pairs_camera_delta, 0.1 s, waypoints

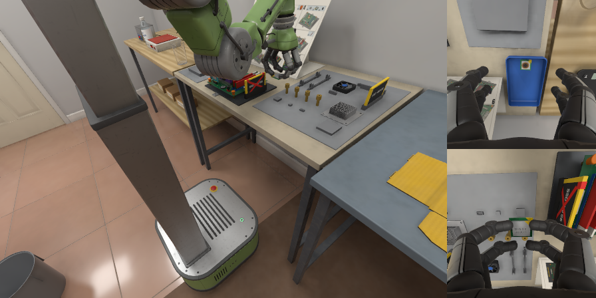R 196 -252 695, 13 73 67, -58 -49 65, 23, tips 18 -20 131, 18 19 130, -18 14 128, -18 -15 128. L -29 -611 1067, 12 73 67, -56 -51 66, 114, tips 18 66 147, 18 -64 147, -18 -65 147, -18 65 147. Base. Camera 1193, -13 -74 -66

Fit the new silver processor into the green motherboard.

R: position x=-1 y=-17 z=-4 rotation rx=-0.2 ry=+0.1 rz=+0.5 grip=-14 thumb thumb_x=+0 thumb_y=+4 thumb_z=-2 index index_x=+0 index_y=-5 index_z=-2 middle middle_x=+0 middle_y=+0 middle_z=+0 ring ring_x=+0 ring_y=+0 ring_z=+0 | L: position x=-3 y=+4 z=-3 rotation rx=-0.3 ry=+0.0 rz=+0.1 grip=-2 thumb thumb_x=+0 thumb_y=-1 thumb_z=+0 index index_x=+0 index_y=+2 index_z=+0 middle middle_x=+0 middle_y=+2 middle_z=+0 ring ring_x=+0 ring_y=-2 ring_z=+0 | base forward=+1 left=+1 turn_left=+0.0
